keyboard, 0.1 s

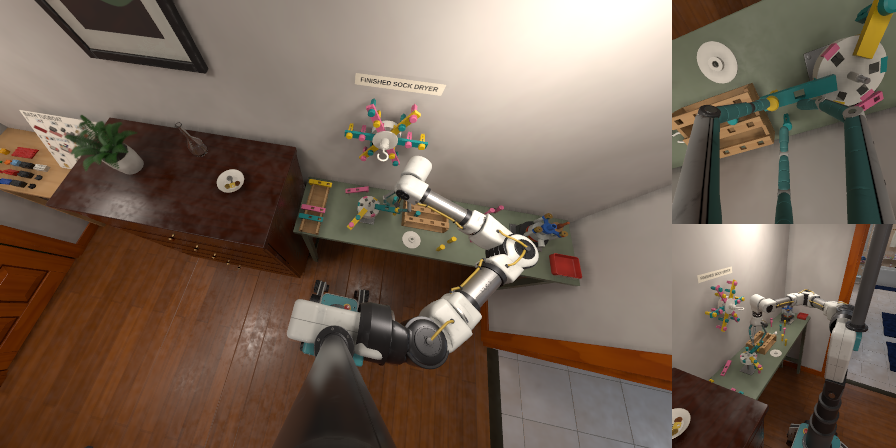R 265 913 447, 1 100 7, -51 -6 86, 46, tips 0 -31 200, 24 14 200, -25 14 200. Base. Camera 1853, 0 93 36, 100 0 0

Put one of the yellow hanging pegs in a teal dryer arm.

> a11 r9 s9 i1 e5 l2 z4 thumb 0 2 -1
